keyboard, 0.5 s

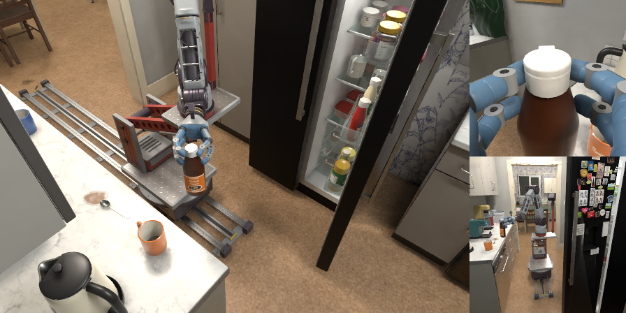R -121 690 675, 3 9 -100, -100 -1 -3, 25, tips 18 -20 145, 18 20 146, -18 31 146, -18 -31 146. Base. Camera 1897, 0 71 70, 100 0 0

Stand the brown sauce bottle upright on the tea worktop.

> a116 f13 s24 e9 x15 middle -1 0 -1 ring -1 0 1
